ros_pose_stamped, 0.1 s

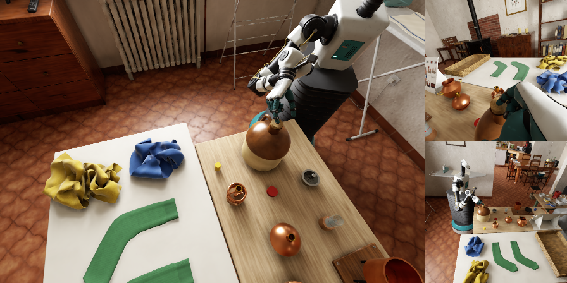R 521 -291 244, 64 41 -65, 61 -78 11, 44, tips 15 6 124, 13 87 126, 6 44 74, -10 40 66, -21 39 60. Base. Camera 1016 -521 794, -53 -3 -85, -14 99 5
pose: {position: {x: 0.5210, y: -0.2913, z: 0.2436}, orientation: {x: -0.849, y: -0.318, z: -0.411, w: 0.089}}
gripper: {position: 0.0442}
thumb: {thumb_x: 0.0155, thumb_y: 0.0060, thumb_z: 0.1243}
index: {index_x: 0.0130, index_y: 0.0868, index_z: 0.1256}
middle: {middle_x: 0.0061, middle_y: 0.0437, middle_z: 0.0738}
ring: {ring_x: -0.0099, ring_y: 0.0399, ring_z: 0.0656}
little: {little_x: -0.0215, little_y: 0.0393, little_z: 0.0598}
base: {forward: 0.0000, left: 0.0000, turn_left: 0.000}

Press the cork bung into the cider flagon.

pose: {position: {x: 0.5200, y: -0.2930, z: 0.2385}, orientation: {x: -0.857, y: -0.307, z: -0.401, w: 0.100}}
gripper: {position: 0.0428}
thumb: {thumb_x: 0.0154, thumb_y: 0.0061, thumb_z: 0.1243}
index: {index_x: 0.0061, index_y: 0.0826, index_z: 0.1245}
middle: {middle_x: 0.0061, middle_y: 0.0438, middle_z: 0.0738}
ring: {ring_x: -0.0099, ring_y: 0.0399, ring_z: 0.0657}
little: {little_x: -0.0213, little_y: 0.0390, little_z: 0.0594}
base: {forward: -0.0001, left: 0.0002, turn_left: 0.000}
